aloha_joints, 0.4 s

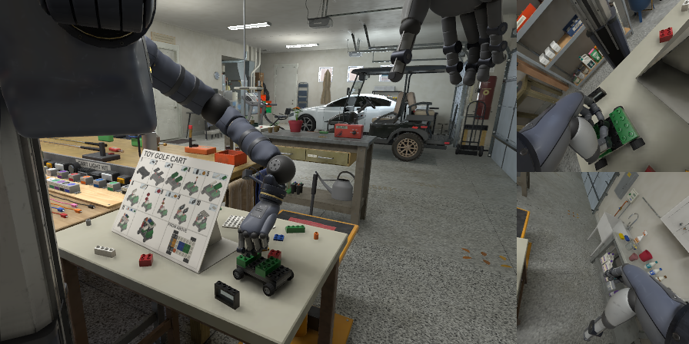R joints -2 116 13 130 87 -55 53, 442 -315 485, 0 0 -100, 100 0 0, 96, tips 15 -12 123, 21 106 124, 4 106 125, -13 107 122, -28 104 102. L joints 60 20 -104 85 94 -64 -93, 351 32 69, 11 6 -99, 89 44 12, 4, tips 18 -33 106, 18 -59 108, 6 -45 63, -10 -42 56, -22 -42 51. Torso joints 926. Base. Camera 83 -595 458, 39 89 -25, 92 -40 1
[1.040, 0.346, -1.809, 1.483, 1.645, -1.113, -1.626, 0.04, 0.018, -0.033, 0.106, 0.018, -0.059, 0.108, 0.006, -0.045, 0.063, -0.010, -0.042, 0.056, -0.022, -0.042, 0.051, -0.041, 2.017, 0.219, 2.274, 1.513, -0.961, 0.924, 1.00, 0.015, -0.012, 0.123, 0.021, 0.106, 0.124, 0.004, 0.106, 0.125, -0.013, 0.107, 0.122, -0.028, 0.104, 0.102, 0.926, 0.000, 0.000, 0.000]

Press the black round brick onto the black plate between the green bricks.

[1.032, 0.338, -1.817, 1.474, 1.621, -1.100, -1.621, 0.00, 0.018, -0.041, 0.103, 0.019, -0.049, 0.103, 0.006, -0.044, 0.063, -0.010, -0.042, 0.057, -0.022, -0.042, 0.051, -0.041, 2.018, 0.219, 2.273, 1.514, -0.961, 0.924, 1.00, 0.015, -0.012, 0.123, 0.021, 0.106, 0.124, 0.004, 0.106, 0.125, -0.013, 0.107, 0.122, -0.028, 0.104, 0.102, 0.926, 0.000, 0.000, 0.000]
